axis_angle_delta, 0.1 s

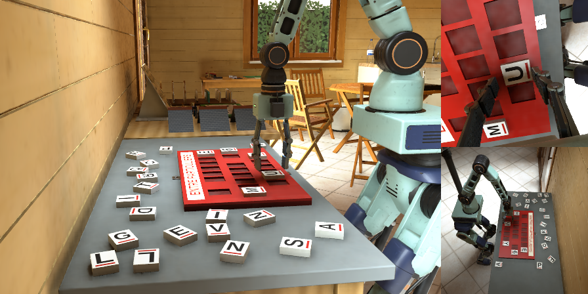R 353 -29 50, 0 0 -100, -100 -5 0, 63. Base. Camera 625 1071 359, -12 -97 -23, -99 12 0

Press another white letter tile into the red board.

position: 2.3 3.2 0.5; rotation: 0.00 0.05 1.00 10.0
